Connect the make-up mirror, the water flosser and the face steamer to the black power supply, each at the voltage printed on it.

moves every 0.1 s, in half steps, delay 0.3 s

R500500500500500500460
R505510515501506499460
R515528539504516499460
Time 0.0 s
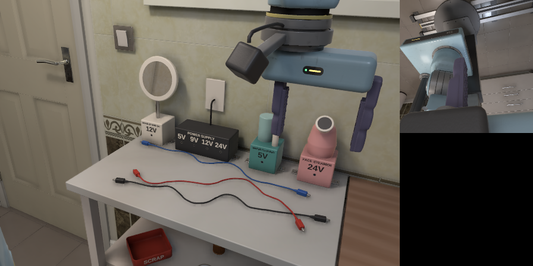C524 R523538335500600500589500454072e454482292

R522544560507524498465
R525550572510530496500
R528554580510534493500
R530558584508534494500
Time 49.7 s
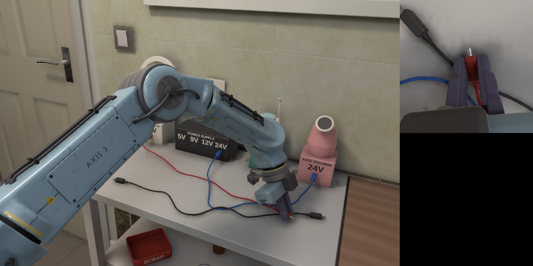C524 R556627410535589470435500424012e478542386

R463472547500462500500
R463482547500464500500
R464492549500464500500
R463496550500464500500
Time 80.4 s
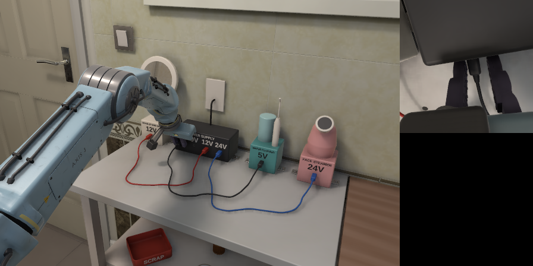C524 R483622495520589541589500455022e456547400

R487468485
R480448466
R474438450
R471428438
R470426435
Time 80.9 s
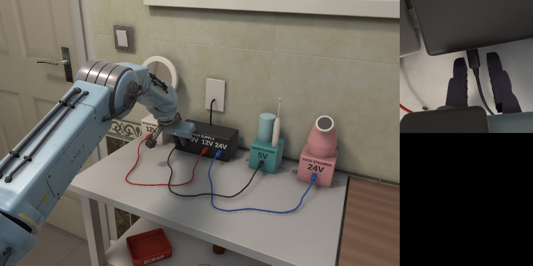C524 R482618493520589541589500455022e455543398

R473432441
R478442448
R485466469
hold
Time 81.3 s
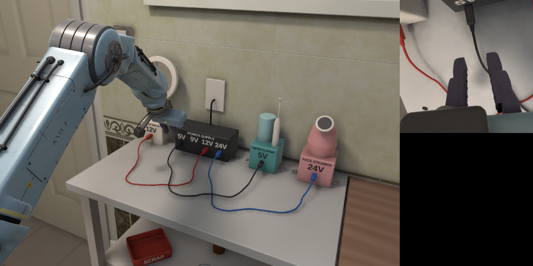C524 R476604481520589541589500455022e451523388

hold
hold
hold
hold
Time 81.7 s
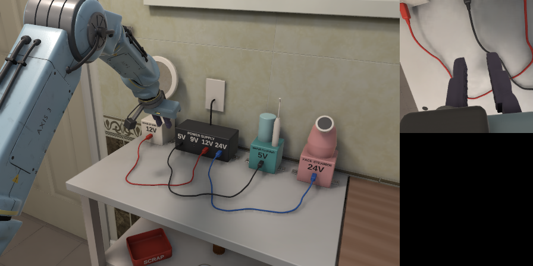C524 R473595474520589541589500455022e448515381

hold
hold
hold
hold
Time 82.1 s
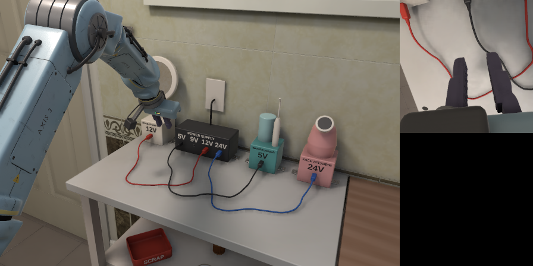C524 R473596474520589541589500455022e448515381

hold
hold
hold
hold
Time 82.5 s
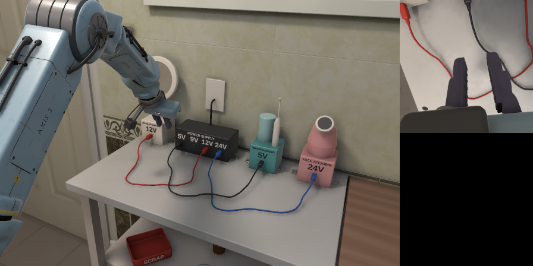C524 R473596474520589541589500455022e448515381

done
